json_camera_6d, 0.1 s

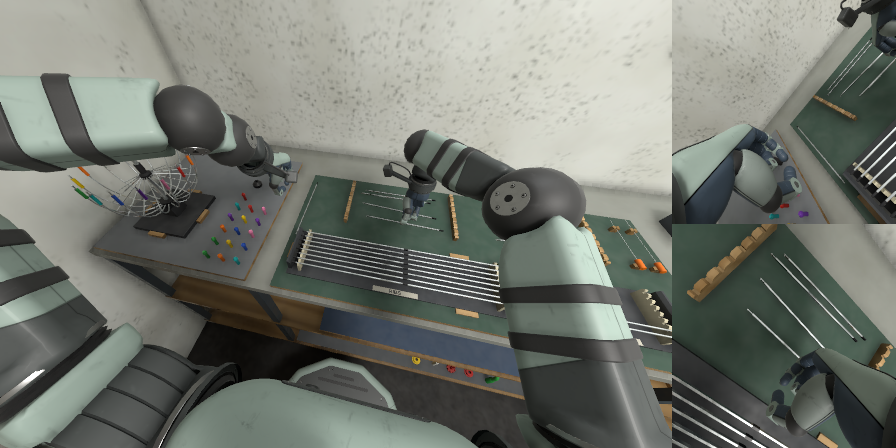R 183 5 618, -26 96 15, 30 -7 95, 2, tips 15 29 91, 15 51 92, 5 36 62, -8 34 55. L -117 -82 512, 0 62 79, -21 77 -60, 2, tips 14 -29 91, 15 -51 92, 5 -37 62, -8 -34 55. Base. Head 12 52. Camera 557, 0 -61 -79
{"right": {"position": [0.183, 0.005, 0.618], "rotation": [-0.920, -0.288, 0.265, 0.296, -0.070, 0.953], "gripper": 0.002, "thumb": [0.015, 0.029, 0.091], "index": [0.015, 0.051, 0.092], "middle": [0.005, 0.036, 0.062], "ring": [-0.008, 0.034, 0.055]}, "left": {"position": [-0.117, -0.082, 0.512], "rotation": [0.978, 0.162, -0.130, -0.208, 0.770, -0.603], "gripper": 0.002, "thumb": [0.014, -0.029, 0.091], "index": [0.015, -0.051, 0.092], "middle": [0.005, -0.037, 0.062], "ring": [-0.008, -0.034, 0.055]}, "base": [0.000, 0.000, 0.000], "head": [0.210, 0.905]}

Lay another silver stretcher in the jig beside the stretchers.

{"right": {"position": [0.188, -0.003, 0.625], "rotation": [-0.923, -0.301, 0.239, 0.313, -0.225, 0.923], "gripper": 0.002, "thumb": [0.015, 0.029, 0.091], "index": [0.015, 0.051, 0.092], "middle": [0.005, 0.036, 0.062], "ring": [-0.008, 0.034, 0.055]}, "left": {"position": [-0.117, -0.082, 0.512], "rotation": [0.978, 0.163, -0.129, -0.208, 0.771, -0.603], "gripper": 0.002, "thumb": [0.014, -0.029, 0.091], "index": [0.015, -0.051, 0.092], "middle": [0.005, -0.037, 0.062], "ring": [-0.008, -0.034, 0.055]}, "base": [0.000, 0.000, 0.000], "head": [0.210, 0.905]}
